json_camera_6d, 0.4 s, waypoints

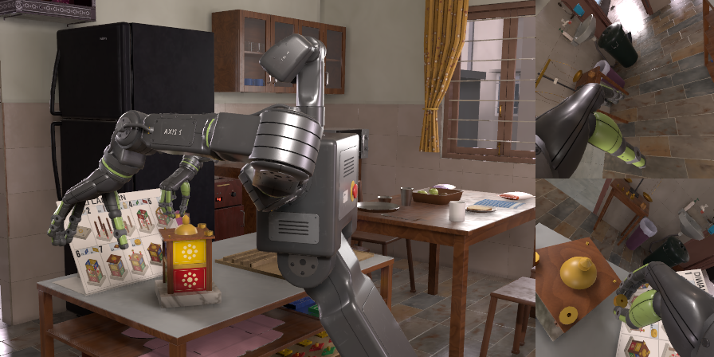R -277 105 1864, 0 99 11, -76 7 -65, 17, tips 15 30 124, 24 62 126, 7 63 125, -10 43 56, -22 42 51. L -310 110 1099, -1 99 13, 95 5 -31, 96, tips 15 12 123, 21 -106 124, 4 -106 125, -13 -107 122, -28 -104 102. Base. Camera 574, 1 -99 -12
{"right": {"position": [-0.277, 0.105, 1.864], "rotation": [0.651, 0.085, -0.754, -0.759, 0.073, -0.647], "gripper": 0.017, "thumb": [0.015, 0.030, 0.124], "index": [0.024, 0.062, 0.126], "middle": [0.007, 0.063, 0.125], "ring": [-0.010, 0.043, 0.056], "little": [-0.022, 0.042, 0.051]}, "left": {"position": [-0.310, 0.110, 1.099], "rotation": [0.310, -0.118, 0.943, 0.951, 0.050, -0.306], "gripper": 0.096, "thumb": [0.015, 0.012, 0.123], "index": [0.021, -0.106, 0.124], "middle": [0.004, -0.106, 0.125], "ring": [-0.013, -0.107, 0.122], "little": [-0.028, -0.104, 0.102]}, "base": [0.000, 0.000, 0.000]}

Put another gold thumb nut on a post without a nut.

{"right": {"position": [-0.279, 0.101, 1.788], "rotation": [0.947, 0.034, -0.319, -0.321, 0.108, -0.941], "gripper": 0.002, "thumb": [0.017, 0.042, 0.121], "index": [0.022, 0.054, 0.123], "middle": [0.006, 0.059, 0.124], "ring": [-0.010, 0.043, 0.056], "little": [-0.021, 0.041, 0.051]}, "left": {"position": [-0.310, 0.110, 1.098], "rotation": [0.310, -0.119, 0.943, 0.951, 0.051, -0.306], "gripper": 0.096, "thumb": [0.015, 0.012, 0.123], "index": [0.021, -0.106, 0.124], "middle": [0.004, -0.106, 0.125], "ring": [-0.013, -0.107, 0.122], "little": [-0.028, -0.104, 0.102]}, "base": [0.000, 0.000, 0.000]}
